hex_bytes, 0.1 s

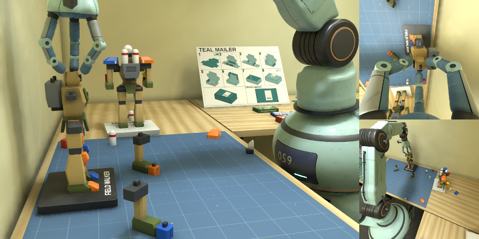R -202 57 673, -6 100 -1, -96 -6 29, 33, tips 0 -24 145, 21 12 145, -22 13 146. Base. Camera 1099, 0 23 97, 100 0 0

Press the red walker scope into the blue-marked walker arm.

780818781800800800BDC80080080080A8138007F3806804800800800
